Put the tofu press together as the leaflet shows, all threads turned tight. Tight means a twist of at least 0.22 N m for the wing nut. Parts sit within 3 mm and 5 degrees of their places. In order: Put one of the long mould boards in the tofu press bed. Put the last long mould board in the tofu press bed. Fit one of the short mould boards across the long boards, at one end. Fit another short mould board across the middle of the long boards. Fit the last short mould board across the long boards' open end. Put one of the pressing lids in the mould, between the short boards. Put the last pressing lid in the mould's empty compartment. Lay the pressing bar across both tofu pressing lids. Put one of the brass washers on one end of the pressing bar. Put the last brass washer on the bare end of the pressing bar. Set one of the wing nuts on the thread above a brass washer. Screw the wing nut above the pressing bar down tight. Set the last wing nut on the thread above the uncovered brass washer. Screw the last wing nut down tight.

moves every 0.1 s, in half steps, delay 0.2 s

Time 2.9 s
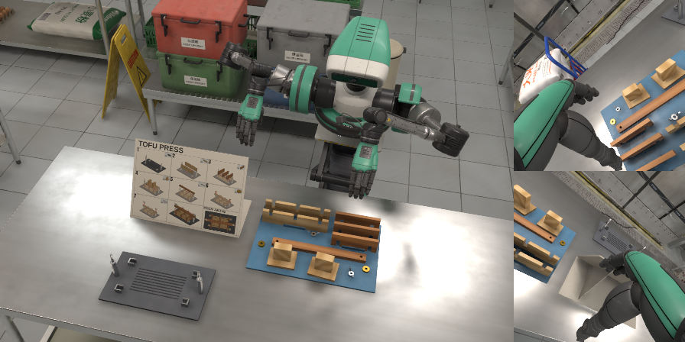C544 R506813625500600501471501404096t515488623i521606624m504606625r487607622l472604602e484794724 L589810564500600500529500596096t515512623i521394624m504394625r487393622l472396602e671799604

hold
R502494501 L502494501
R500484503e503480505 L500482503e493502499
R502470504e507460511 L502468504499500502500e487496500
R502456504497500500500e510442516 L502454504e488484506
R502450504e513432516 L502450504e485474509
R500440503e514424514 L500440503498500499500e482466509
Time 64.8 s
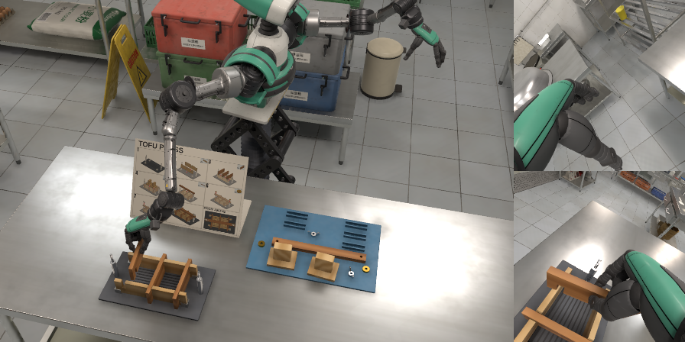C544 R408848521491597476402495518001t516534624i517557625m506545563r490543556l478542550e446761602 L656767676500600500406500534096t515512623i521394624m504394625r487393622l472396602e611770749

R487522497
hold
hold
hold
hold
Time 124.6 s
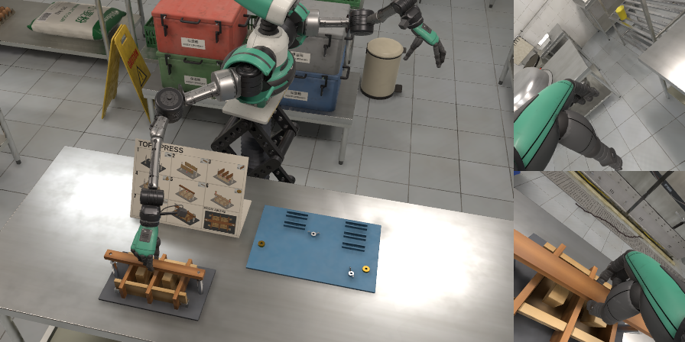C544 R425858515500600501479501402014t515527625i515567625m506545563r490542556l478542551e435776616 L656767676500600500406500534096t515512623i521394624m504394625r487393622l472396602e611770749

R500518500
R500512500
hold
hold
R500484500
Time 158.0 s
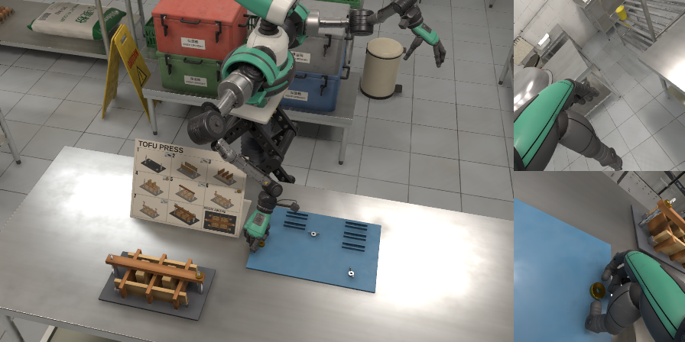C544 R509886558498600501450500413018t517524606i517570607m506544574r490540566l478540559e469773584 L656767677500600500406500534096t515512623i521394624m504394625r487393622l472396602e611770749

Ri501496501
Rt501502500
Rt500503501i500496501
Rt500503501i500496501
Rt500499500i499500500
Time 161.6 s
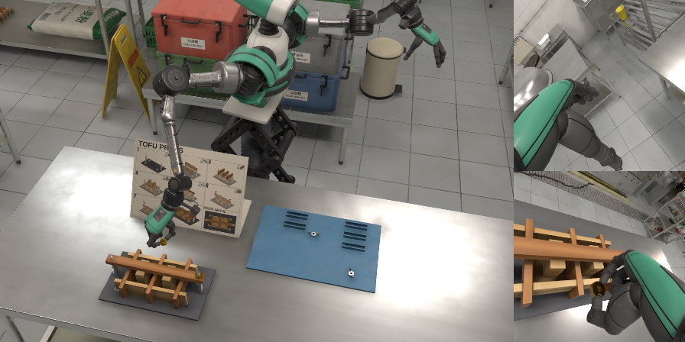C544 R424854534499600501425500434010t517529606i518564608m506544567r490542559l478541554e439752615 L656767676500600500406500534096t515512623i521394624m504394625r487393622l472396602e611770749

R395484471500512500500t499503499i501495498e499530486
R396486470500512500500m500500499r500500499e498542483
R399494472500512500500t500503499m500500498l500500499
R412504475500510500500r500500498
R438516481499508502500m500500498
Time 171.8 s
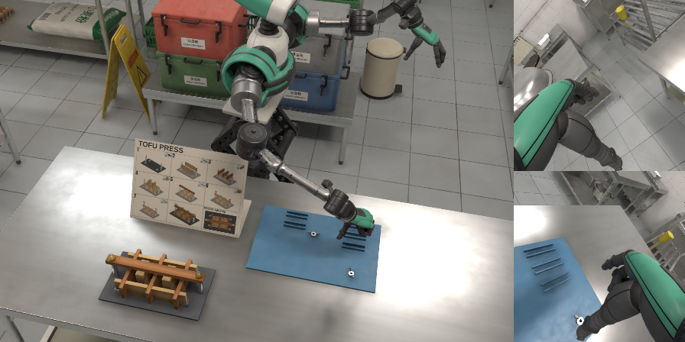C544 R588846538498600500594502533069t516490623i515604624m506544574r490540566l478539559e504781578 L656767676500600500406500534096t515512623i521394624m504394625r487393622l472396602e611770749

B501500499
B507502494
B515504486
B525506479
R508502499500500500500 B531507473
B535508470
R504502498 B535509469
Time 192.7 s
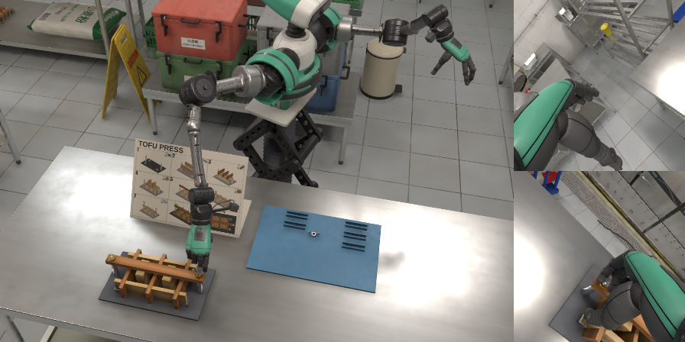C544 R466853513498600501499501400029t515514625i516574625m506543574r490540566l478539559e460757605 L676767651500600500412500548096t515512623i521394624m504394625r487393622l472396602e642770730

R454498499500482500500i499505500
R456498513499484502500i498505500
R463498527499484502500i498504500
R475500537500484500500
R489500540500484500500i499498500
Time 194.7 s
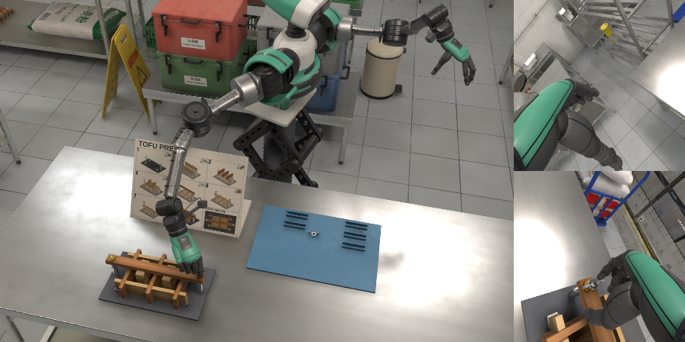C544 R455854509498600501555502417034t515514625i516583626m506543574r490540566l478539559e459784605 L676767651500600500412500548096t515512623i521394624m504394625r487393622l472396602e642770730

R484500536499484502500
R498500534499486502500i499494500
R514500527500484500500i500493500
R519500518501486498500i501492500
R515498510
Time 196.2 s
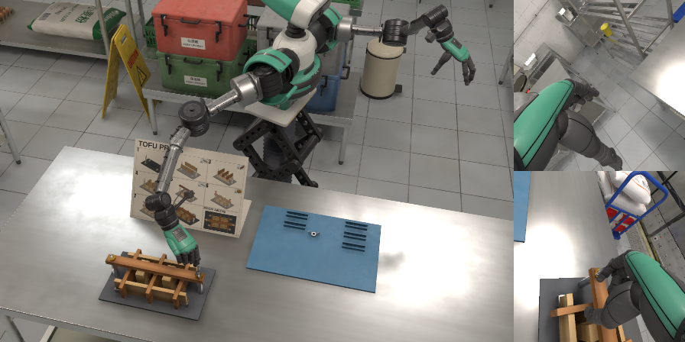C544 R453852517499600501569502428027t515517625i515575625m506543574r490540566l478539559e456784609 L675767651500600500412500548096t515512623i521394624m504394625r487393622l472396602e642770730

R519498474500488500500t500507499i500494499m501500500r500499500
R522500469500486500500t501515496i502485496m500500498r500500498l500501498
R522500469500486500500t500502501i500498501m500500501r500500501l500500501
R523500472500488500500t500499502i499502502r500500501l500500501
R521500474500488500500t499500501i499501501m500500501r500500501l500500501
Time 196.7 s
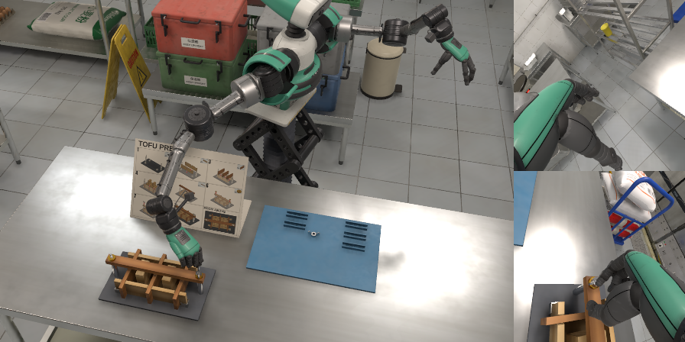C544 R457850511498600501575502434004t516532622i517559623m506543572r490540564l479539558e464784600 L675767651500600500412500548096t515512623i521394624m504394625r487393622l472396602e642770730

R514508480500492500500t499500500i499500500m500500501
R507514488499496502500
R501522496
R498524499
R500518500500508500500
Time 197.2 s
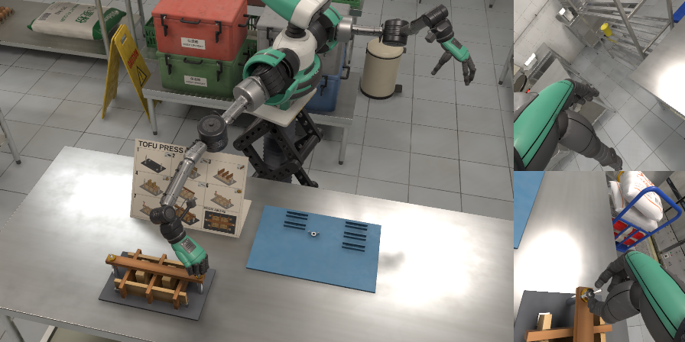C544 R461853506497600501580503440010t515529624i515564625m506543574r490540566l479539559e474786591 L675767651500600500412500548096t515512623i521394624m504394625r487393622l472396602e642770730

R502508501501516498500
R499500502500522500500
R500496500500524500500
R500496500500524500500
R500498500500526500500
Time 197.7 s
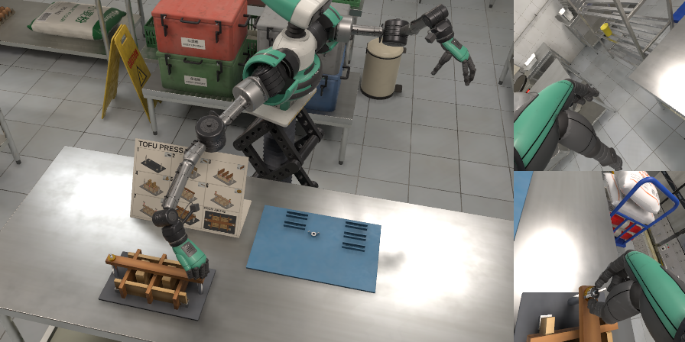C544 R461856506498600501573503431010t515529624i515564625m506543575r490540566l479539559e467786597 L675767651500600500412500548096t515512623i521394624m504394625r487393622l472396602e642770730

R500500500500546500500
R500502500502568501500
R499500502500578500500t501500500e464448535 Le500502500
R499502502500574500500
R500502500501568498500
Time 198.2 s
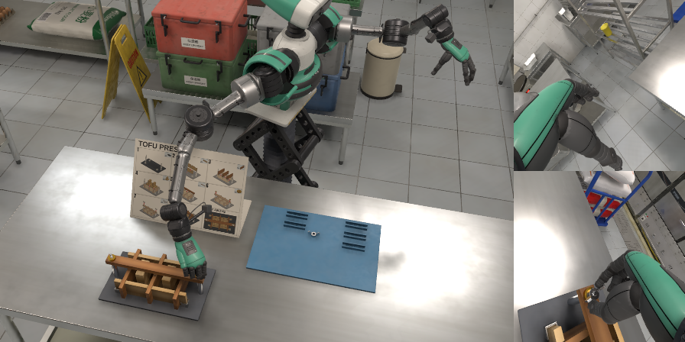C544 R461855506498600502540503408011t514528624i515565625m506543575r490540566l479539559e458779605 L675767651500600500412500548096t515512623i521394624m504394625r487393622l472396602e642770729

R500504500503564500500
R500506500501564498500
R499506502500566500500t503501500
R499506502500566500500
R499506502502570501500t505502501
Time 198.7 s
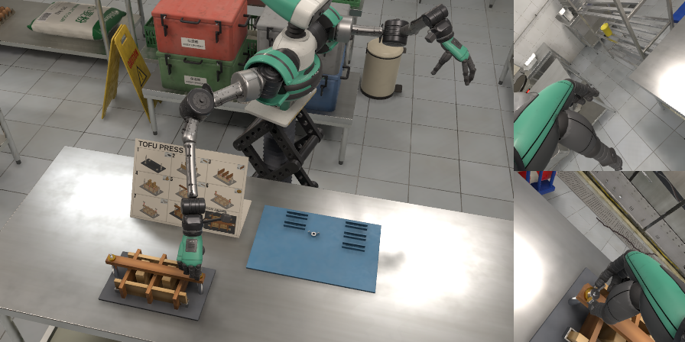C544 R461855506500600502484502401011t512528624i515565625m506543575r490540566l479539559e462762601 L675767651500600500412500548096t515512623i521394624m504394625r487393622l472396602e642770729

R497506500503580500500
R497506500503580500500t504505499i500495499m500500499
R499506502502568501500t505510498i501491498m500500497r500500497l500500497
R497506503502552501500t506507498i500493498l501500497
R497504503502542501500t507505499i499495499m500500497r500500497
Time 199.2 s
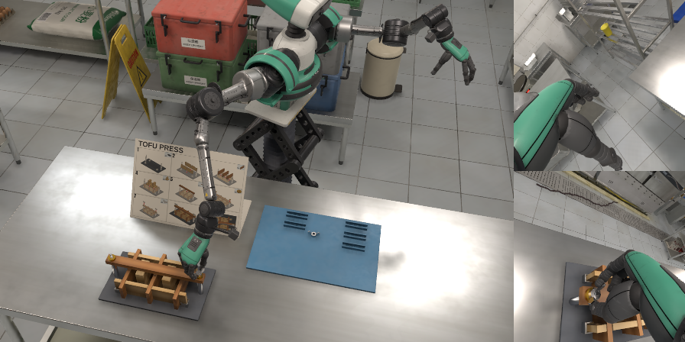C544 R461855506502600502430502429010t509529624i516565625m506543574r490540566l479539559e469762594 L675767651500600500412500548096t515512623i521394624m504394625r487393622l472396602e642770729

R497504503503534500500t507504500i499496499m500500497r500500497l500501498
R497504503503526500500t508507500i500494499m500500497r500501498
R499504504503518500500t509508499i500493498m500500497r500501498l500501498
Rt510507499m500500497r500501498l500501498
Rt510505500i499496499
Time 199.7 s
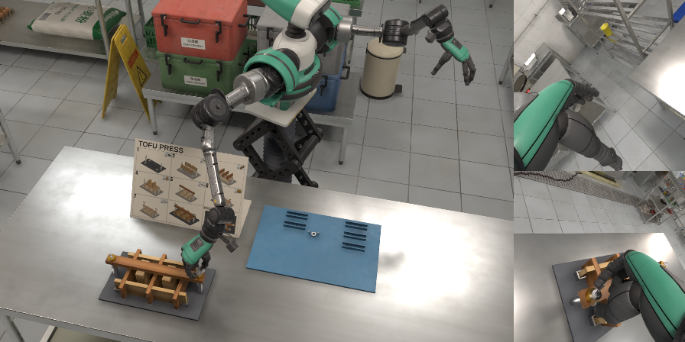C544 R461855506501600501412502452010t505529623i517564625m506544568r490541561l478540555e472764591 L675767651500600500412500548096t515512623i521394624m504394625r487393622l472396602e642770729

hold
Rt510507500i499494499
R497504503503498500500t510506500l501499501
R497504503503484500500t510503500i499497499m500500503r500500502l501499502
R497504503501472498500t510498501i499502500m500500506r500498503l500500503
R497500503501468498500t508497501i498504500m500500506r500499506l500500503
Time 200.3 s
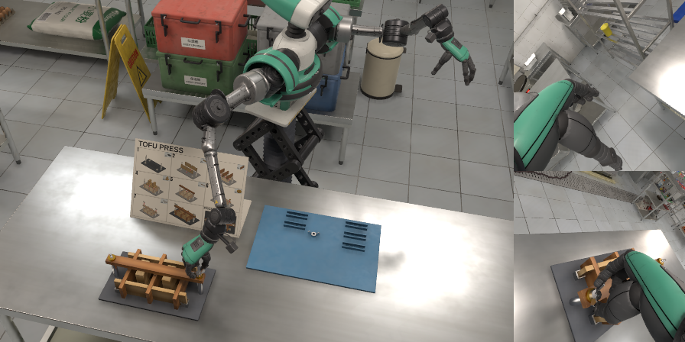C544 R461855506501600501414501450010t506529624i517564625m506543567r490541559l479541554e471764592 L675767651500600500412500548096t515512623i521394624m504394625r487393622l472396602e642770729

R497492503501472498500t508497500i498504500m500500502l500500503
R499482502t508497500m500500502
R497472500500496500500i498503500m500500502
R500470500t506500500i498502500l500499501
R506468505500500500500t504501500l500499502
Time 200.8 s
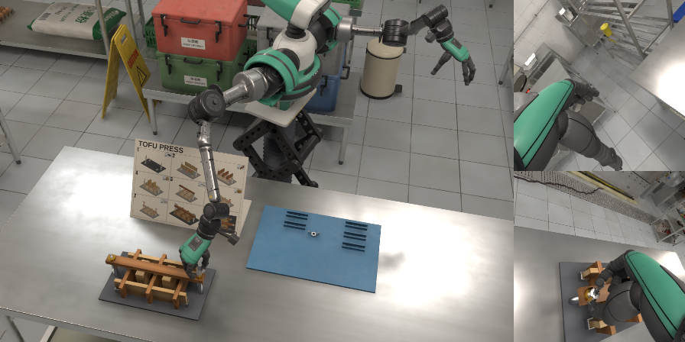C544 R461853506501600502426502432017t513524624i516568625m506543573r490540565l479540558e468760595 L675767651500600501412500548096t515512623i521394624m504394625r487393622l472396602e642770729

R520468514500498500500t501507499i501494499m500500499l500499500
R538474526500494500500t498509498i501491498m500500497r500500498l500500498
R561486539500488500500t497500500i500499500m500500501r500500501l501500500
R579498551502484501500t498496501i499504501m500500502
R590506557502482501500
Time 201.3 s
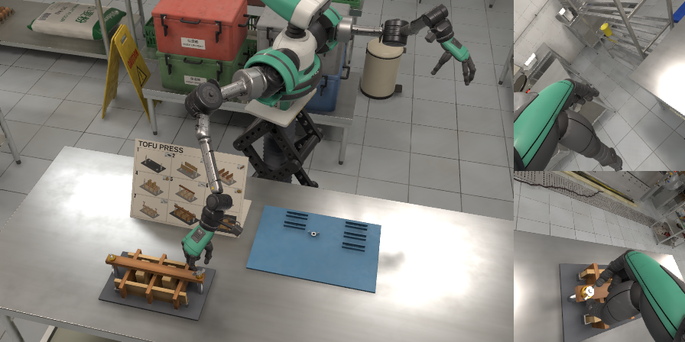C544 R467846510501600502429502430008t516531623i515563624m507543572r490540565l478539558e465755600 L675767651500600500412500548096t515512623i521394624m504394625r487393622l472396602e642770729

R593512560500482500500l500500501
R593518560500482500500e495498506
R592520559500482500500
R592522559500482500500
R592522559500482500500
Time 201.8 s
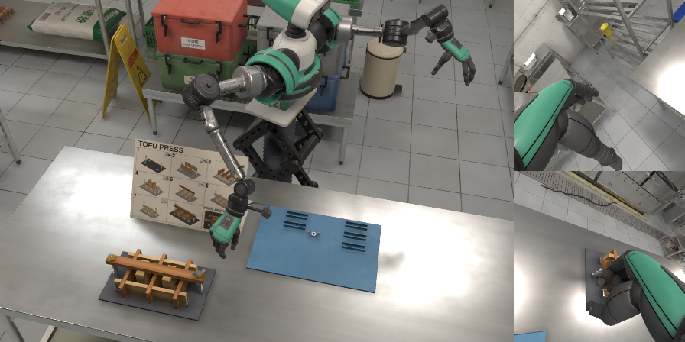C544 R492850526500600502442501419015t515526624i515568625m507543575r490540567l479539560e464753602 L675767651500600500412500548096t515512623i521394624m504394625r487393622l472396602e642770729

R592522559500480500500
R592522559500480500500t500499500
R592522559500482500500
R592522559500482500500
R592522559500482500500
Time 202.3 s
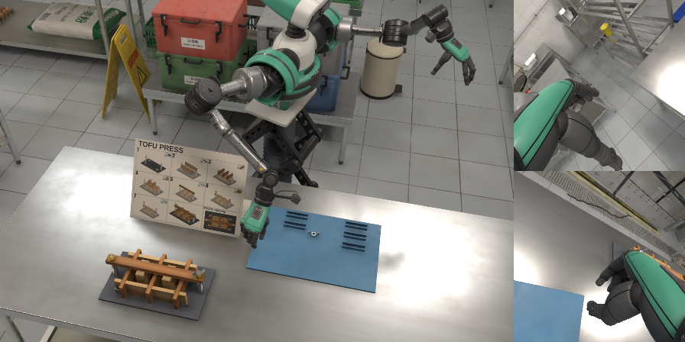C544 R513855539499600502455501411015t515525624i515568625m507543575r490540567l479539560e468756597 L675767651500600500412500548096t515512623i521394624m504394625r487393622l472396602e642770729

R592524559500482500500
R592526559500482500500
R592526559500482500500i500501500
R590528557500482500500
R587532555500484500500
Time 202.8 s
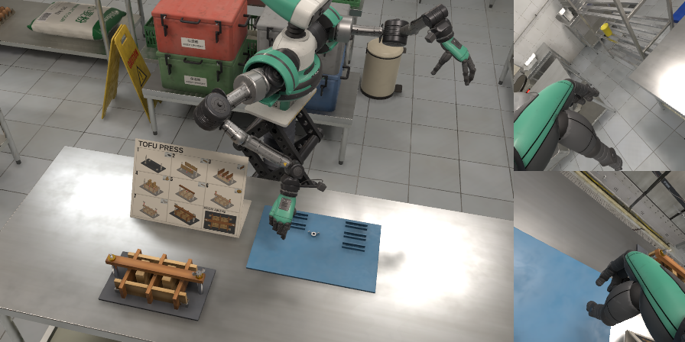C544 R536861554498600501469501405016t515525624i515568625m507543575r490540567l479539560e477766588 L675767651500600500412500548096t515512623i521394624m504394625r487393622l472396602e642770729

R579536551500484500500
R564540542500488500500
R541540526501492498500
R520532514
R506516505
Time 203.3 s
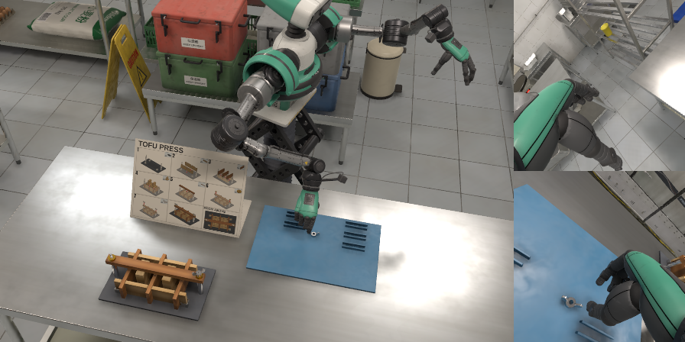C544 R557872567498600501483501402016t515525624i515569625m507543575r490540567l479539560e490780581 L676767651500600500412500548096t515512623i521394624m504394625r487393622l472396602e642770729

hold
hold
hold
R500518503500498500500
R500534503497496500500
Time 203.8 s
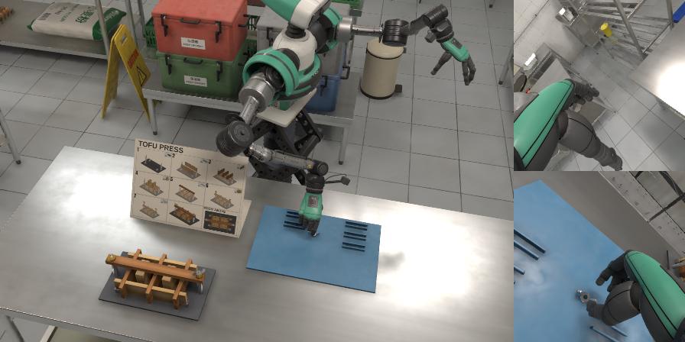C544 R558874568498600501483501401016t515525624i515569625m507543575r490540567l479539560e491781581 L675767651500600500412500548096t515512623i521394624m504394625r487393622l472396602e642770729

R500542503
R502536501
R502522501
R499508502
hold
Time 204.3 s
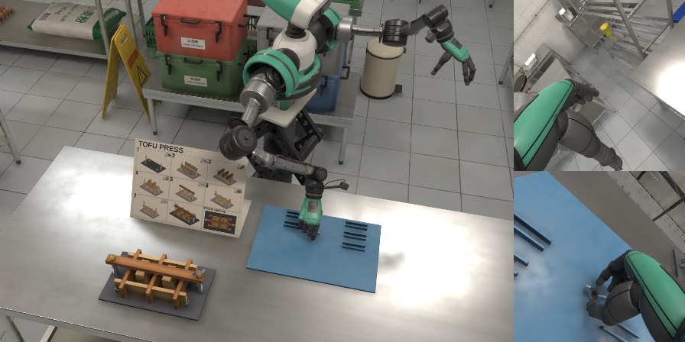C544 R558882568498600500485500401016t514525624i515569625m507543575r490540567l479539560e494786580 L675767651500600500412500548096t515512623i521394624m504394625r487393622l472396602e642770729

Rt500502500i500497500
Rt500504500i500495500
hold
Rt501504500i501494500
Rt500504500i501494500
Rt500504500i501493500
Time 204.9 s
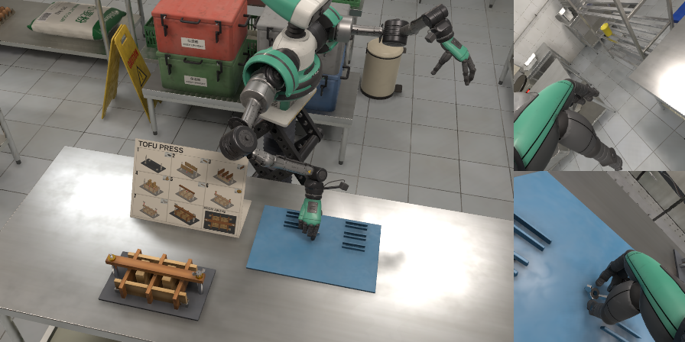C544 R558882568498600500485500401012t515528624i515567626m507543575r490540567l479539560e494785580 L675767651500600500412500548096t515512623i521394624m504394625r487393622l472396602e642770729

R500504503503500500500t500504500i501492499
Rt500504500i501492499
Rt500501500i500495499
Rt500505498i501491497m500500498r500500498l500500499
Rt501510497i502488496m500500497r500500497l500500497
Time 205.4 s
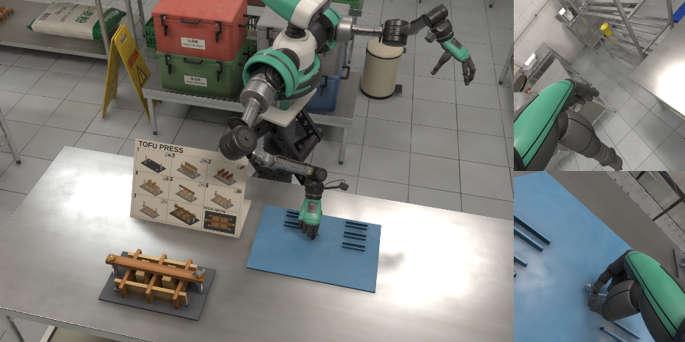C544 R558882568498600500484500401006t515532625i515562626m507543575r490540567l479539560e493785581 L675767651500600500412500548096t515512623i521394624m504394625r487393622l472396602e642770729

Rm500500497
Rt501511497m500500497r500500497l501500497
Rm500500497r500500497
Rm500500497r500500497l501501498
Rm500500497r500500497l500500498
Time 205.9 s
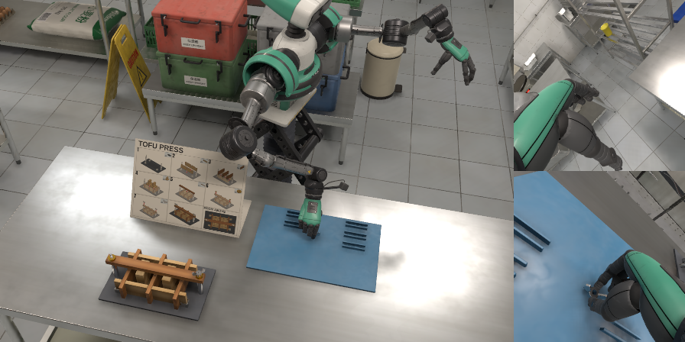C544 R558882568498600500485500401005t515532624i516560625m507544570r491540562l479539556e493785581 L675767651500600500412500548096t515512623i521394624m504394625r487393622l472396602e642770729

hold
R497500500m500500497r499500497l500500498
R494482498502502501500
R485460490502506501500m500500497r500501498l500501498
R463446473500514500500t501507498i501493498
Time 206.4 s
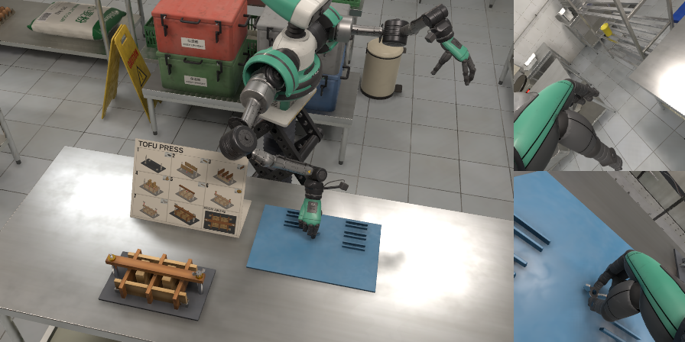C544 R557881568498600501484500401005t515532624i516560625m507544566r490540558l479540553e493785581 L675767651500600500412500548096t515512623i521394624m504394625r487393622l472396602e642770729

R437446460500522500500t501505499i501496499m500501499r500502500l500501500
R419450447500530500500m500501501r499502501l500500501
R414456441500534500500m500500502r499501502l500500502
R411462438500534500500m499500503r500500502e456454526
R411464438500534500500e456460529
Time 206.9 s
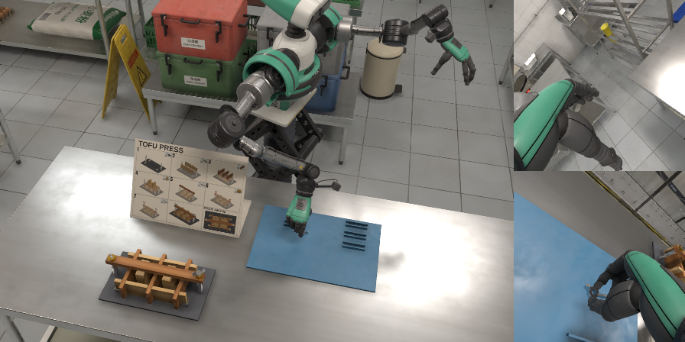C544 R540867556498600501461500408006t515532624i516561626m507544566r490542559l478541553e482771584 L675767651500600500412500548096t515512623i521394624m504394625r487393622l472396602e642770729

R408466439500536503500
R407468440500536503500
R408468439500534500500
R408468439500534500500
R409468437499534502500
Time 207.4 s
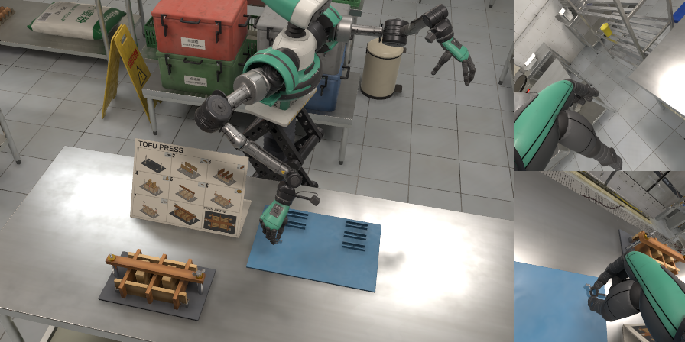C544 R519859542498600501437500422006t515532624i516561626m506544567r490542560l478541554e473762591 L675767651500600500412500548096t515512623i521394624m504394625r487393622l472396602e642770730

R411468438499536502500
R411468438500536500500
R408468439502536501500
R408468439500534500500e496508502
R410470440499534502500
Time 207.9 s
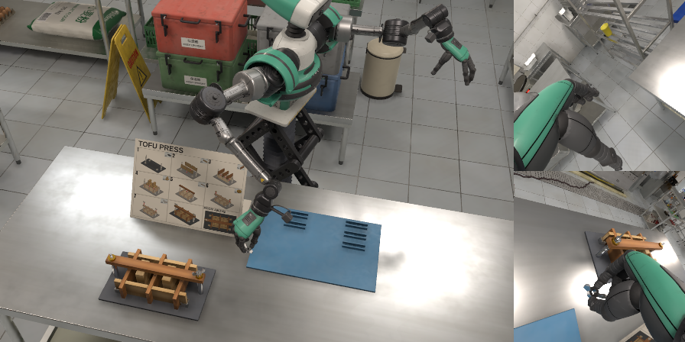C544 R493850524498600502415500448006t515532624i516561626m506544567r490542560l478541554e470759594 L675767651500600500412500548096t515512623i521394624m504394625r487393622l472396602e642770730

R408472439499534502500
R409476437500536500500
R413482440500534500500l501500501
R422490444499532502500t501507498i500493498l501500500
R439502458499524502500t501508498m500500499r500500499
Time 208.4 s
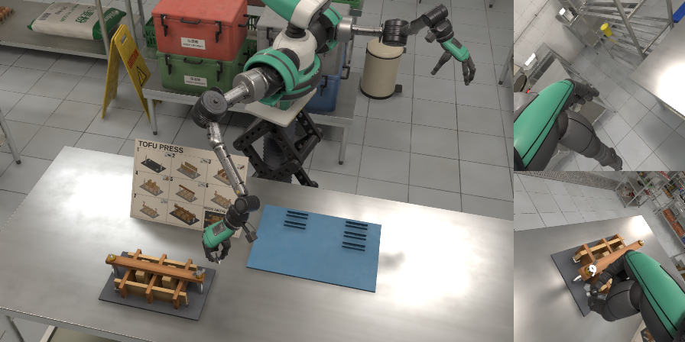C544 R472844510499600502404500473006t515532624i516561626m506544567r490542560l478541554e472763591 L675767651500600500412500548096t515512623i521394624m504394625r487393622l472396602e642770729

R457512473499516502500i501492498m500500498r500500498l500500498
R477510487499508502500t501509497i501490497m500500497r500501498
Rt501506498i501493498l500501499
Rt501504499i501495499m501500500
Rm500500502r500499501l500500501
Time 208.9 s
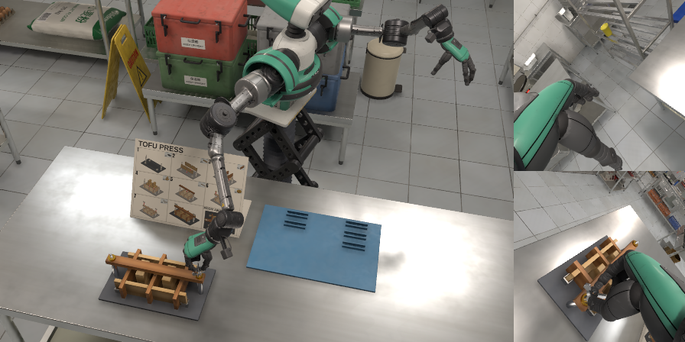C544 R462846503499600501401499486005t516532624i515561626m506544564r490542558l478541552e478769587 L675767651500600500412500548096t515512623i521394624m504394625r487393622l472396602e642770729

R500500500t500505499r500499502l500499502
Rm500500502 B495498499
B486495497
B475491494
R490500502 B465488491
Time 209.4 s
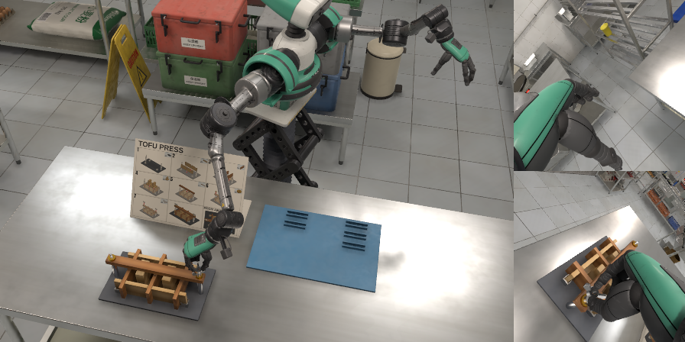C544 R459845504498600501401498486006t516532624i516561626m507544567r490542560l478540554e475769587 L673768651499600501413499548096t515512623i521394624m504394625r487393622l472396602e639770729

B457484489
B451482488
B448481488
B446481487
B447482487
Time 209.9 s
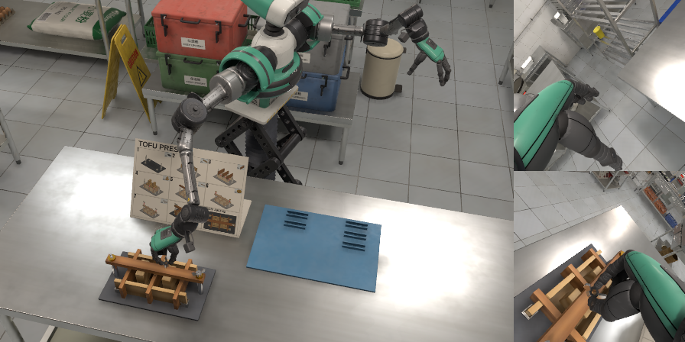C544 R429846511499600501401499490006t516532624i516561626m507544567r490542560l478540554e448769593 L648767650500600500414500552096t515512623i521394624m504394625r487393622l472396602e618770729

B450483488
B456484489
B463486491
B472490493
B481494496
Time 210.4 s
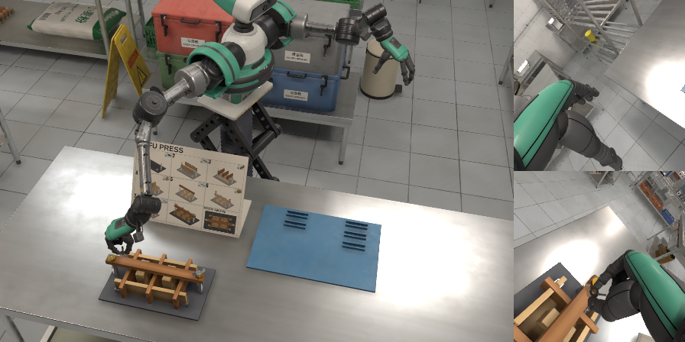C544 R395846520499600501400499494006t516532624i516561626m507544567r490542560l478540554e419769602 L620766650501600500417500555096t515512623i521394624m504394625r487393622l472396602e593770731

hold
hold
hold
hold
hold
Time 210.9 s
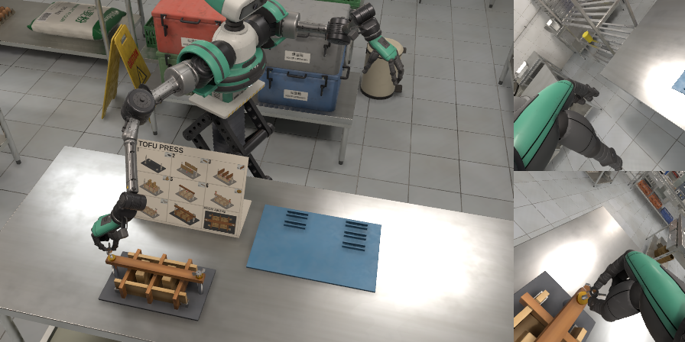C544 R391845522498600501400499495006t516532624i516561626m507544567r490542560l478540554e413769604 L616767650500600500417500556096t515512623i521394624m504394625r487393622l472396602e589770731

hold
hold
hold
hold
R498496506
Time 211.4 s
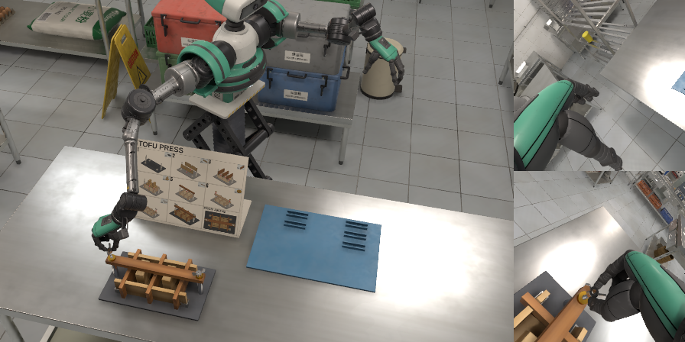C544 R390846522499600501400499495006t516532624i516561626m507544567r490542560l478540554e413769603 L615767650500600500417500556096t515512623i521394624m504394625r487393622l472396602e589770731

R492496509
R491510508
R496526505
R500522500
R503510500499502502500
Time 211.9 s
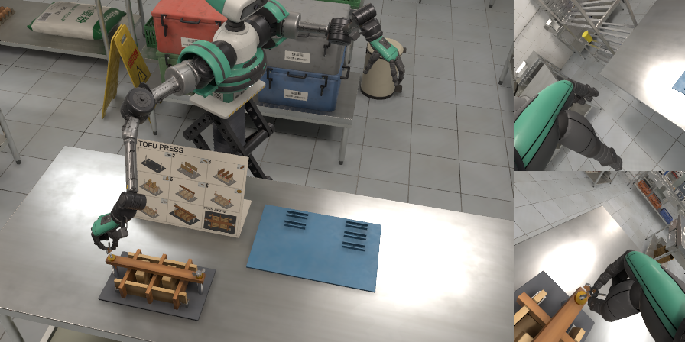C544 R389848524499600501400499495006t516532624i516561626m507544567r490542560l478540554e413768604 L615767650500600500417500556096t515512623i521394624m504394625r487393622l472396602e589770731

hold
hold
hold
hold
R497498500
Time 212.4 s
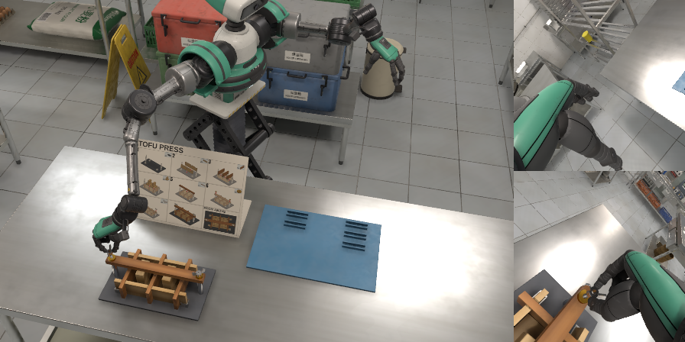C544 R389849523498600501400498496006t516532624i516561626m507544567r490542560l478540554e413769604 L615767650500600500417500556096t515512623i521394624m504394625r487393622l472396602e589770731

hold
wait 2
R502504501501498498500
R503510503
R503514503
R502514501
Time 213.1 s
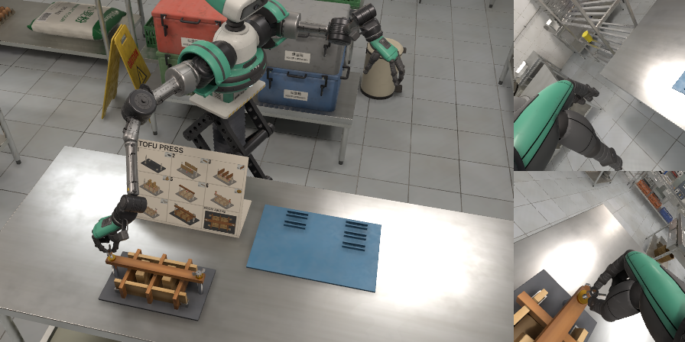C544 R389850524499600501400499495006t516532624i516561626m507544567r490542560l478540554e413769603 L615767650500600500417500556096t515512623i521394624m504394625r487393622l472396602e589770731

R500516500
R500516500
hold
R500502500
Rt500506498i501494498
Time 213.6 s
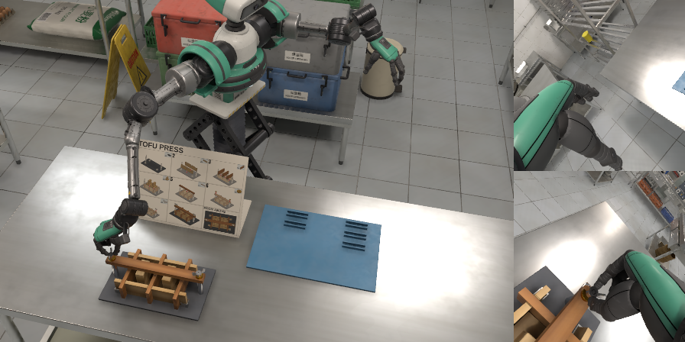C544 R389853524499600501400499495005t515532624i516560626m507544567r490542560l478540554e414770603 L615767650500600500417500556096t515512623i521394624m504394625r487393622l472396602e589770731

hold
hold
Ri500495499
Rt500506499
R501502498
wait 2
Rt501506498i501493498
Rt501507498i501492498
